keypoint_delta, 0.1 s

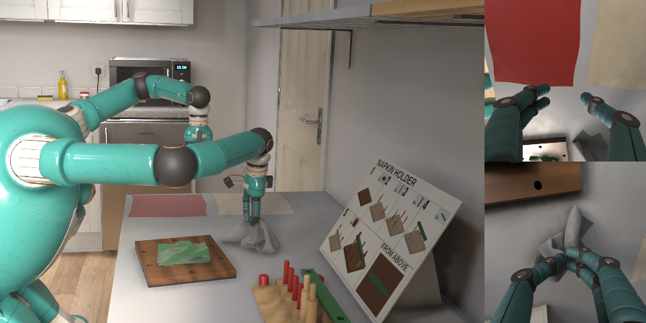R 39 479 1416, -4 97 25, -17 -26 95, 0, tips 0 -8 145, 12 8 145, -12 5 146. L -130 415 1709, 0 100 1, 99 0 15, 46, tips 0 32 145, 12 -31 147, -12 -31 147. Base. Camera 559, 1 22 98, 100 -3 0

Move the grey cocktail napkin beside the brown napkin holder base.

R503512487499499506499498506t500514493i500493497m500488494 L500500500496501500505501501t500500500i500500500m500500500 B500500500
